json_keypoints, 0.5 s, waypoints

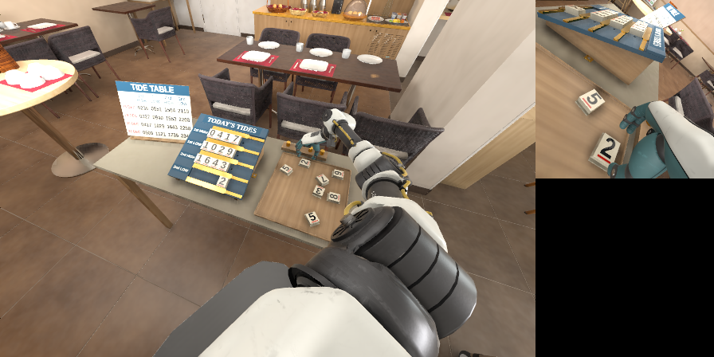R 422 -610 64, 0 0 -100, 90 44 0, 53, tips 15 13 125, 23 81 126, 7 81 125, -10 40 66, -22 39 60. Base. Head -40 50. Camera 64 -56 674, 47 -41 -78, -64 -77 2
{"arm": {"points": [421.9, -609.4, 184.4, 389.1, -625.8, 64.4, 454.6, -593.3, 64.3], "thumb": [15.0, 12.8, 124.6], "index": [23.4, 80.8, 125.7], "middle": [6.5, 81.0, 125.2], "ring": [-9.9, 40.3, 65.9], "little": [-21.5, 38.8, 59.5]}, "base": [0.0, 0.0, 0.000], "head": [-0.698, 0.872]}

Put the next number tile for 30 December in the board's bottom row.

{"arm": {"points": [417.4, -605.1, 145.7, 384.4, -621.0, 25.7, 449.9, -589.2, 25.6], "thumb": [14.7, 12.2, 124.5], "middle": [6.6, 81.7, 125.2], "ring": [-10.0, 40.0, 65.6], "little": [-21.3, 38.8, 59.6]}, "head": [-0.695, 0.870]}
